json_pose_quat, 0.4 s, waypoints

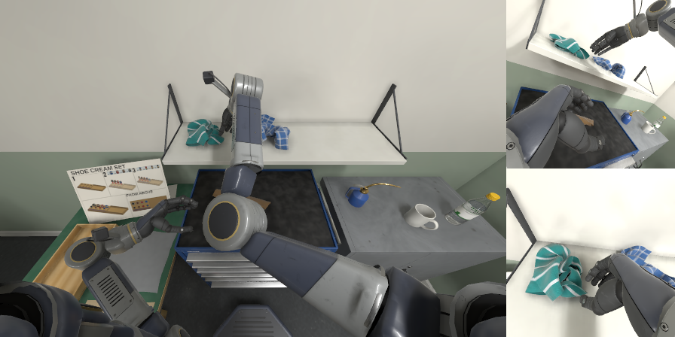R 647 111 1356, 1 50 -87, 97 -20 -11, 26, tips 15 26 125, 21 67 125, 4 67 126, -12 68 121, -27 70 109. L 368 191 1232, 6 -94 -34, -99 0 -17, 60, tips 15 -9 124, 21 -84 125, 4 -85 125, -12 -85 122, -28 -87 109. Base. Head 0 46. Camera 114 2 1700, 70 0 -72, 0 -100 0
{"right": {"position": [0.647, 0.111, 1.356], "rotation": [0.200, -0.758, -0.599, -0.165], "gripper": 0.026, "thumb": [0.015, 0.026, 0.125], "index": [0.021, 0.067, 0.125], "middle": [0.004, 0.067, 0.126], "ring": [-0.012, 0.068, 0.121], "little": [-0.027, 0.070, 0.109]}, "left": {"position": [0.368, 0.191, 1.232], "rotation": [0.355, 0.543, -0.613, 0.452], "gripper": 0.060, "thumb": [0.015, -0.009, 0.124], "index": [0.021, -0.084, 0.125], "middle": [0.004, -0.085, 0.125], "ring": [-0.012, -0.085, 0.122], "little": [-0.028, -0.087, 0.109]}, "base": [0.000, 0.000, 0.000], "head": [0.002, 0.798]}

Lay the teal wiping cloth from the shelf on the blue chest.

{"right": {"position": [0.648, 0.133, 1.314], "rotation": [0.203, -0.757, -0.598, -0.167], "index": [0.021, 0.068, 0.126], "ring": [-0.012, 0.068, 0.122], "little": [-0.027, 0.071, 0.109]}, "left": {"ring": [-0.012, -0.086, 0.122]}}
